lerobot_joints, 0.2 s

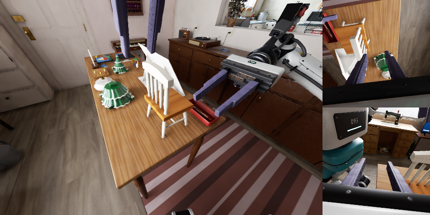R joints 70 64 -51 100 -29 91 -67, 348 -161 266, -37 85 -36, 92 40 0, 60. L joints 143 3 -95 71 -59 106 -89, 418 0 383, 31 13 -94, -40 92 0, 48. Torso joints 216. Base. Head -8 42. Camera 153 -12 442, 74 -10 -67, -14 -99 0
{"right_j1.pos": 69.6, "right_j2.pos": 63.5, "right_j3.pos": -50.6, "right_j4.pos": 99.6, "right_j5.pos": -28.5, "right_j6.pos": 90.7, "right_j7.pos": -66.6, "right_grip.pos": 47, "left_j1.pos": 142.5, "left_j2.pos": 2.6, "left_j3.pos": -94.7, "left_j4.pos": 70.6, "left_j5.pos": -59.4, "left_j6.pos": 105.6, "left_j7.pos": -89.2, "left_grip.pos": 37, "t1.pos": 216.2, "forward.pos": 0.0, "left.pos": 0.0, "turn_left.pos": 0.0, "pan.pos": -8.0, "tilt.pos": 42.0}

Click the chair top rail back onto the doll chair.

{"done": true}
